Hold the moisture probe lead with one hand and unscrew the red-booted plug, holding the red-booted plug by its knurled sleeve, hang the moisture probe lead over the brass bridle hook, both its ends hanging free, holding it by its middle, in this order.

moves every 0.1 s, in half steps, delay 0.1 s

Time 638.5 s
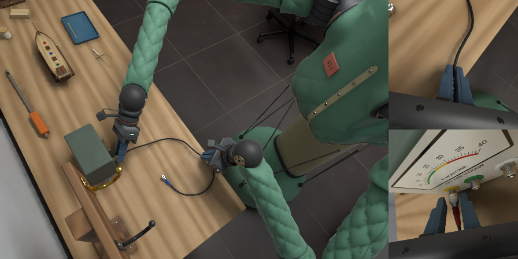C564 R461714321480563425455563564023e509651480 L535715327453585525547500588004e632720223

R502496499463500475477
R501496502478500485500
hold
R502496499
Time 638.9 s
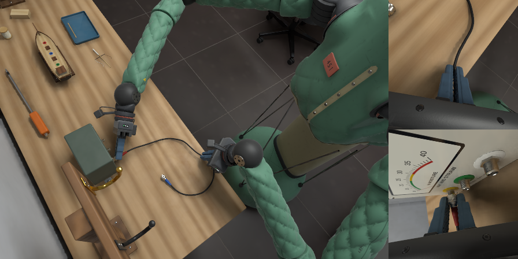C564 R461714321490544411469584545014e515667485 L535715327453585524547500588004e631720223

R504496498507500506500
R504498500521500517500e477456482
R504498500534500527500
R504500500544500531500
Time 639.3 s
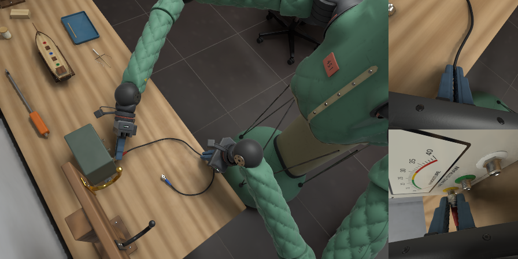C564 R461714321487549414465579551014e513661484 L535715327453585524547500588004e631720223

R503500503548498534500
R503500503551498537500
R503500503561500543500
R502500504570500550500e461442406
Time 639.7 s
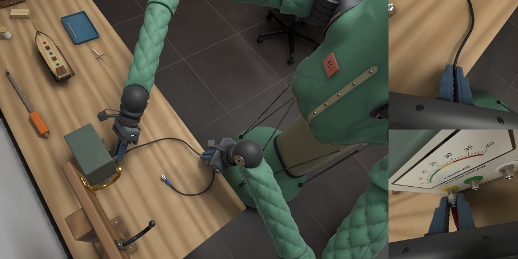C564 R461714322472571436448545573014e507649477 L535715327453585524547500588004e631720223

R500498504575500552500
R499496503573502551500
R500496504573502553500e472448366
R500494504575502552500
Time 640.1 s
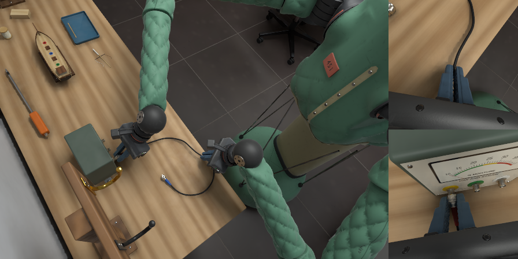C564 R460715323443579476443483580014e500637457 L535715327453585524547500588004e631720223

R500494504575502552500e487456346
R502494504570502550500 Le495504502
R502494504557500540500
R502494504541500530500
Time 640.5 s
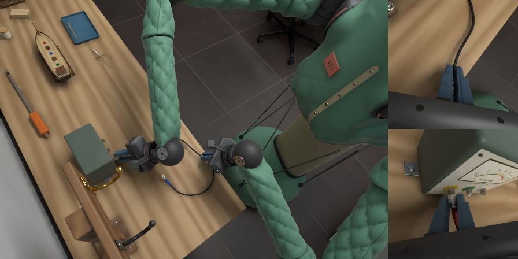C564 R460714323417554513461426555014e497626428 L535715326453585525547500588004e631719223

R503494503520500515500
hold
hold
hold
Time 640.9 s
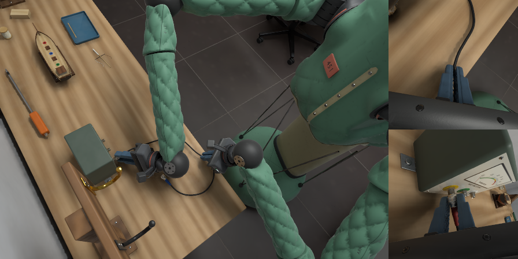C564 R460714324410538522472412540014e497625418 L535715327453585525547500588004e631720223

hold
hold
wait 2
R506498504496500495500
R510500507489500490500
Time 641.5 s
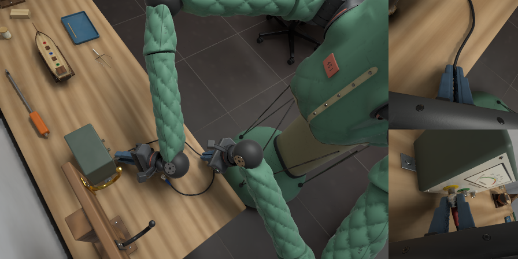C564 R460714324410539522472413540014e497625417 L535715326453585525547500588004e631720223

R514500511478500485500
R515502513470500481500e497516558
R514506511463500475500e498518566
R510510509461500471500e501526576
